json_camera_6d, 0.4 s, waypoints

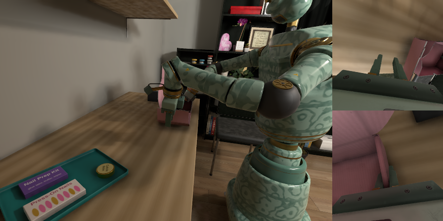R 79 -25 1055, -57 73 38, 21 -32 93, 9. L 12 39 669, -7 80 60, 23 -57 79, 30. Base. Camera 1109, 5 -94 -34
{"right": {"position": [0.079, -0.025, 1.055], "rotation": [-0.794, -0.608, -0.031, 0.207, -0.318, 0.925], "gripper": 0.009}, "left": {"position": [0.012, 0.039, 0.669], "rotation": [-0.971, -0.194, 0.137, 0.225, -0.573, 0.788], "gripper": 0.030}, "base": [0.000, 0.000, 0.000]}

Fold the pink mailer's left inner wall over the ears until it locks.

{"right": {"position": [0.076, -0.014, 1.060], "rotation": [-0.782, -0.623, -0.032, 0.216, -0.319, 0.923], "gripper": 0.005}, "left": {"position": [0.009, 0.072, 0.681], "rotation": [-0.971, -0.196, 0.140, 0.229, -0.571, 0.788], "gripper": 0.030}, "base": [0.000, 0.000, 0.000]}
